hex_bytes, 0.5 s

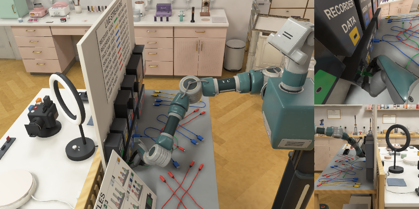R -155 926 843, -71 70 -7, 9 19 98, 4, tips 17 34 106, 18 63 108, 6 44 71, -10 41 61, -22 40 55. Base. Camera 972, -2 58 81, 100 3 0

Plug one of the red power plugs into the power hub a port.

6D278F3B7800800800E5A8008008008008008008077F78248027FE8297FB7FF8217FE801801
